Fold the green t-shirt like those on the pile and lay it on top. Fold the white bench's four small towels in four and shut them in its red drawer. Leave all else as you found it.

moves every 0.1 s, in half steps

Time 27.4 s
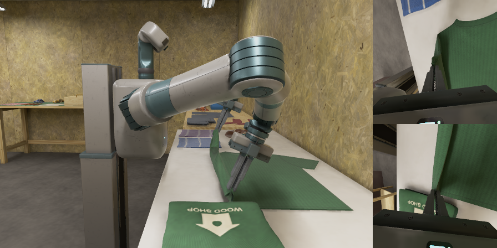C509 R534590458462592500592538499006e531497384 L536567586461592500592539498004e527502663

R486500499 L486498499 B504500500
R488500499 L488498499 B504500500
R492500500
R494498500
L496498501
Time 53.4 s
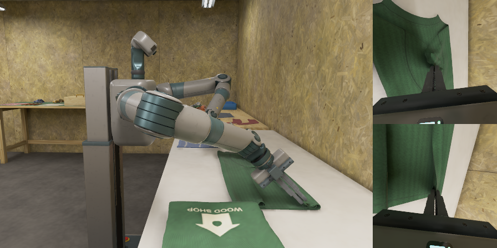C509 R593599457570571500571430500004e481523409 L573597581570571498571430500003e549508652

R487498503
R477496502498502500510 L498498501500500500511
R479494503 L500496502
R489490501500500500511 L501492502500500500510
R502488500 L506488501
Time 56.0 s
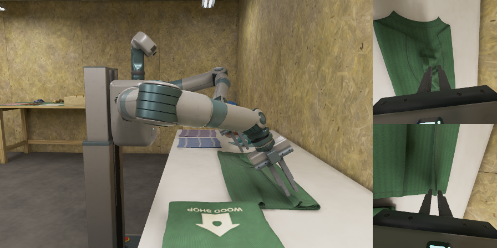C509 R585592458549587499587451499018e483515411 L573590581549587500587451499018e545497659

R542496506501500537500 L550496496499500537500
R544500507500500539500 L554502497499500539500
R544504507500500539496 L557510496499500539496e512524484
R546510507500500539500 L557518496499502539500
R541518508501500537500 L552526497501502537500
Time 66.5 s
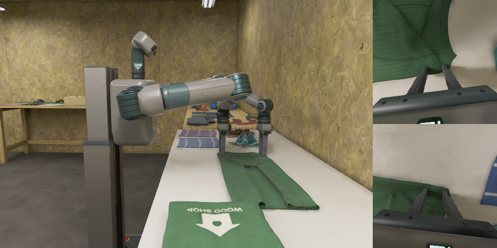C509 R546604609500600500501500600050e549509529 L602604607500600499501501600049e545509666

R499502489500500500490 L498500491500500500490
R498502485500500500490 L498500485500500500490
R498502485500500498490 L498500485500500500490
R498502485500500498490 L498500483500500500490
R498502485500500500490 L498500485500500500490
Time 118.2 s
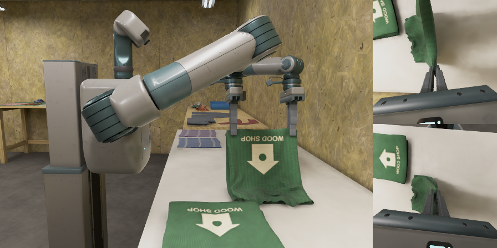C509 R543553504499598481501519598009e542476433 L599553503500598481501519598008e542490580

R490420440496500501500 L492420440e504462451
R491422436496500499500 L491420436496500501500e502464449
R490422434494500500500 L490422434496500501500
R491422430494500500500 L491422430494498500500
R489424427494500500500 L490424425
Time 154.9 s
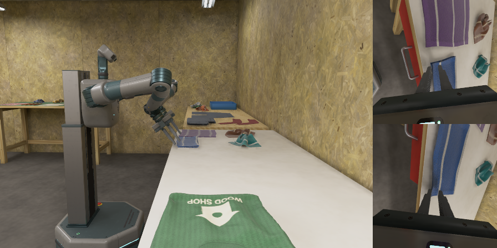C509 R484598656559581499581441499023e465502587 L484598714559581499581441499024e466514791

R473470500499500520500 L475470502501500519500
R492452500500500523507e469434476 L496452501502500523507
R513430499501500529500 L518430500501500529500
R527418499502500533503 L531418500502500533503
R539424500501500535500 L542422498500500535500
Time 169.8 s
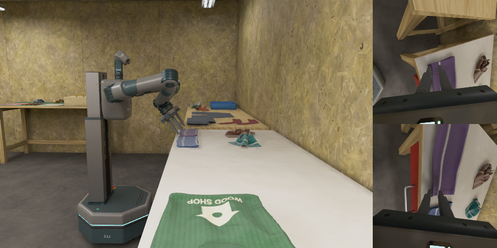C509 R486598737557582495582443493022e471499672 L489598795557582495582443493022e468513876

R468490502 L468492502503500513500
L483494502
hold
hold
L498498500
hold
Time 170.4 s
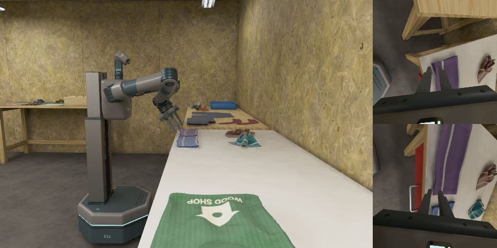C509 R483597737553584495584447493022e470498671 L487597796553585496584447493022e468511876

R499490496499496504504e490484489 L499492498497496503504
R500478485496490507500e478466472 L498480491496490507500
R502462474493482513506e461446451 L501464486493482511508
R504450460489476518500e444432435 L501452480490476516500
R506442452489470520505e431430423 L504444474489472518505
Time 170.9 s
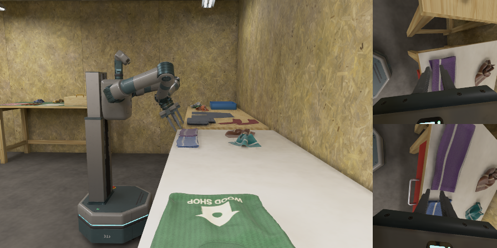C509 R484591733547588496588453505037e465490665 L487591793547588497588453504037e468507875

R506442450489466520500e427436422 L503444470487468519500
R505448446489466520503e428448424 L504448466489468520503
R508456442489466518500e434472426 L505454464489466518500
R509466440490464516500e440502419 L505464462490466516500
R509476438490462514500e444522418 L508474461490466514500
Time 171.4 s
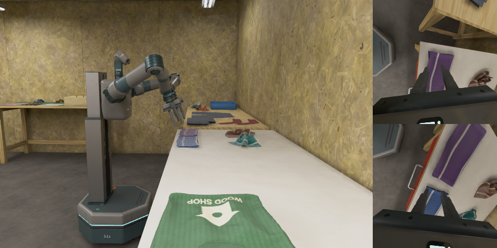C509 R486582721535594500589467531040e450480648 L489582786536593499589466529040e469500870

R508482434490462514500 L509482457490464514500
R509486430490462514500 L510486453492464515500
R510488426490462514500e451540430 L511488449492464515500
R511490424492462515500e453546433 L512488445492464515500
R510490420492460515500 L514490444493464513500
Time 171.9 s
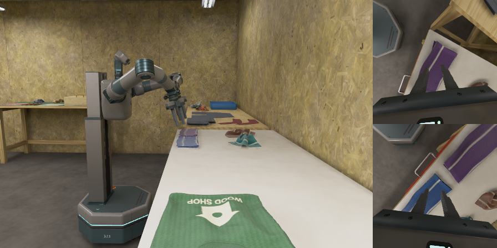C509 R488579705525597502580478556040e439487632 L492579775525597502581478554040e473499859

R512490419493460513500 L515490440493462513500
R513490417493460511500 L516492438493462513500
R513492417493460511500 L516492438495462511500
R513494417493460511500 L516494438495462511500
R514494419493460511500e469518474 L514494435496462509500e512502427
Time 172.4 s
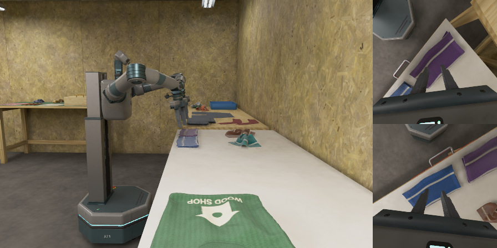C509 R492578687515599504561487578040e429494621 L496578762515599504564487576040e477500845

R514494421496460509500e474516479 L514496437496462509500
R514494421496458507500e476514482 L512496437496462507500
R513498423498458508500 L511498439499462506500
R513502425499458506500 L509500440499462506500
R512510429500460506500 L508508442500462506500
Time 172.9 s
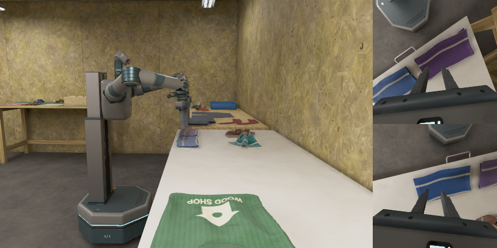C509 R495578671508599506536491593040e423498616 L498578748508600506541492591040e478501830

R511520431500460506500 L508520444501460504500
R511530433500460506500 L505532446501460504500
R513538433501458504500 L505540446501462504500
R513538439501462504500 L504540450501466504500
R508532451501470504500e505534495 L504534460501472502500
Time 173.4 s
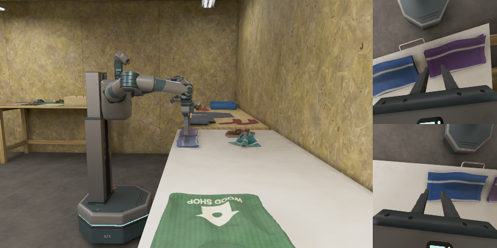C509 R499585656501600509508491599040e421504614 L500585737502600509515491598040e479507815

R504522468500480502500 L500522473501480502500
L499510489
L497502497
hold
hold
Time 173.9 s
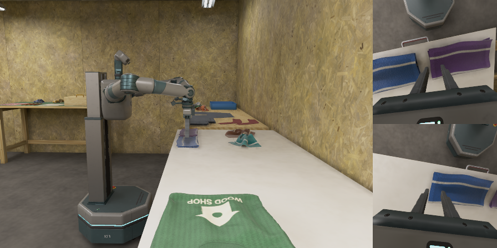C509 R499587653500600509501491600040e422507613 L501587734500600509508491599040e479509810

hold
hold
hold
L499498504
R499496504
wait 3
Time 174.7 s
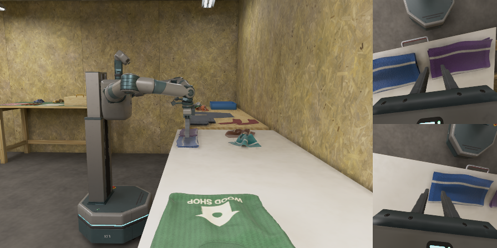C509 R499587653500600509502491600040e422507613 L501587734500600509509491599040e479509810

R497508503 L499506504
R499518504 L499518504
R499530504 L501530504e501516496
R500538506 L501540502498500500503
R500544506 L501544502
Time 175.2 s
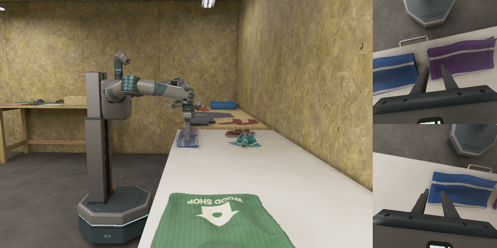C509 R500593654500600509502491600040e423509613 L501593735500600509509491599043e479511810

R500546506500500500503 L501546504
R500546506 L501544502
R500544506 L503544505
R499536506 L501536502
R499528504 L501528502
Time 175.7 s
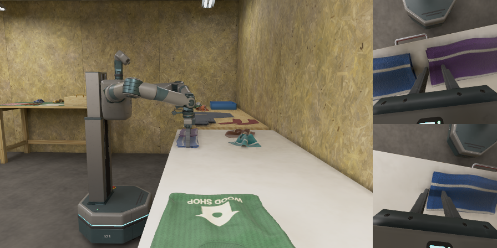C509 R500602655500600509502491600043e425513614 L502602735500600509509491599043e480517810

L500516502
R498506501500500500497
hold
hold
hold
hold
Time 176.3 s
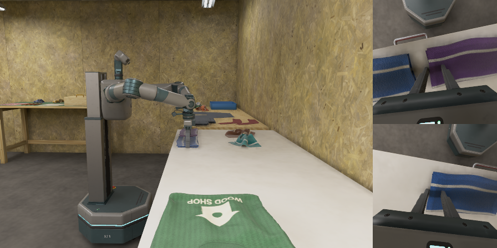C509 R500604655500600509502491600040e425513614 L502604735500600509509491599043e480519810

R499500506500500500490 L498500508500500500490
R499500512498500500490 L499500512500500500490
R498500516498500500490 L500500516500500500490
R500500518498500500490 L501500519500500500490
R500500518500500500490e516492510 L501500519500500500490
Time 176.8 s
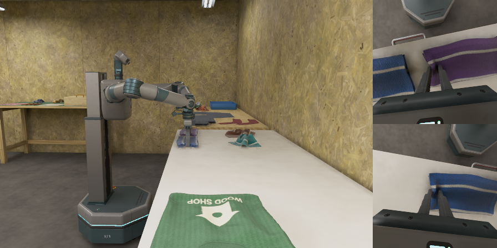C509 R500604657500600509502491600013e426513615 L502603737501600509508491599014e480519812

R500502518500500500490e516492510 L500502518500500500490
R498502516500500500494e513498507 L500502515500500500493
R497502512500500500494 L501502513500500500493
L500504510
R497502505
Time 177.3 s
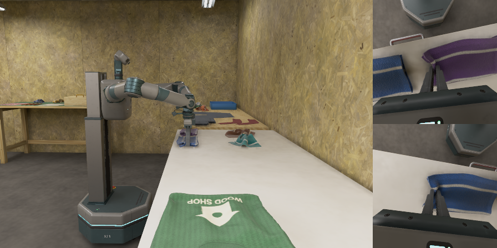C509 R500603659501600509502491600009e427512615 L502603739500600509509491599009e480518814

hold
hold
hold
R498484510492500500500 L500486510494500500500
R498466516485500500500 L500466516485500500500e503480544
R498450524479500501500 L500452525479500501500e504474567
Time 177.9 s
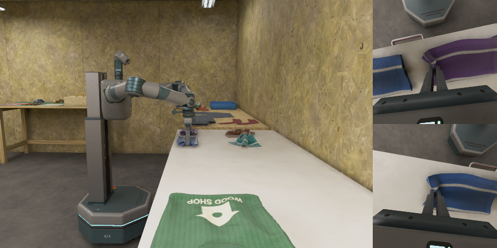C509 R500601661500600504502496600008e428511616 L503600741500600505508495600008e480517817

R499442531479500501500 L500444531479500501500e503480579
R498440534479500501500 L498442534479500503500e500484581
R499444539479500501500 L499444537479500503500
R500452543477500500500 L501450544479500503500
R500454548477500500500e553454552 L502454548477500502500
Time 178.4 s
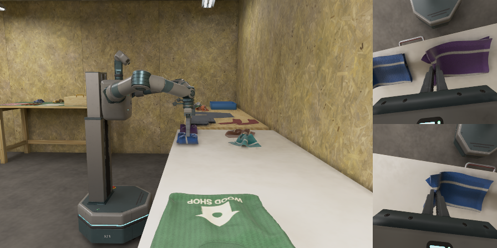C509 R500590668500599489502511599008e435503623 L503589748499599489509511599008e480513835

R501458554477500500500 L503460554477500502500
R500462558479500501500 L502464558479500503500
R499470562479500503500 L501470560479500503500
R499474562479500503500 L503474563479500503500
R500480564477500500500 L503482563479500503500
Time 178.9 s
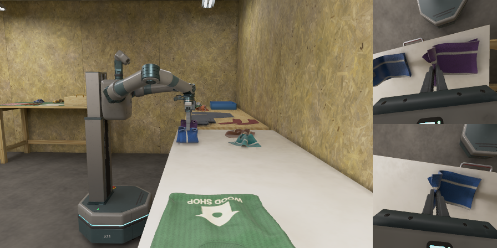C509 R500583680499596473502527596008e446494635 L504583760498596473508527596008e476514856

R500486564477500500500 L504488565479500503500
R500494566477500500500 L502496565479500503500
R500502564479500501500e562484592 L502502565479500503500
R499508564479500501500 L503508563479500503500
R500514560479500501500 L503514561477500502500e462538577
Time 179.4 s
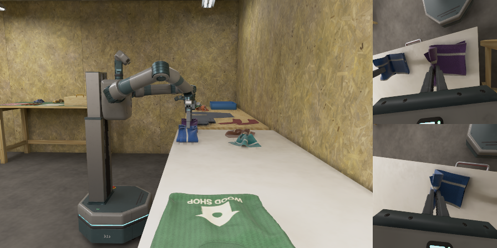C509 R501583694499591458502542591008e458489653 L505583774496591459508542591008e469521876

R500520558479500501500 L502520556477500502500e461542575
R499526553479500501500e538512563 L503526554479500503500e461548566
R500532549480500499500e549522591 L502532548479500503500
R500536543478500499500 L501536544479500501500
R499542539477498500500 L501540537479500501500
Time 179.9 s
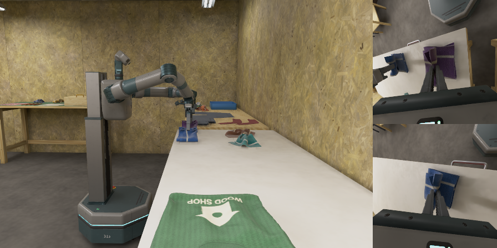C509 R501589705499583444502556583008e469492672 L505589785495583445507556583008e460530890

R498546534477498500500 L500546533479498501500
R500548527479500501500 L500548527479498503500
R499546520480500499500 L499546520479500501500
R499532512 L501532513485500500500
L499516504
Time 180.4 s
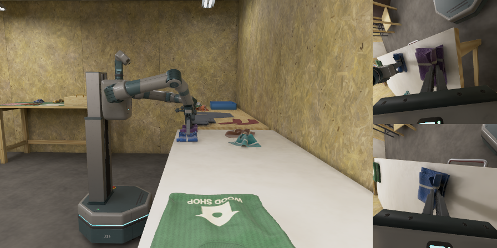C509 R501598710499575434501566575008e475500688 L506599790494575434506566575008e453542897

R498504500498500500500
hold
hold
hold
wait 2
R497500495 L497498495
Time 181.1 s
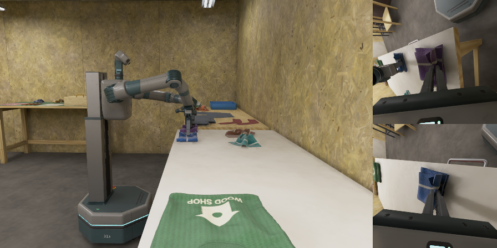C509 R501599710499575433501567575008e476501689 L506599790494575434506567574008e453542898

R498500493
hold
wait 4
L499498498
hold
R498500500500500500507 L499498498500500500506
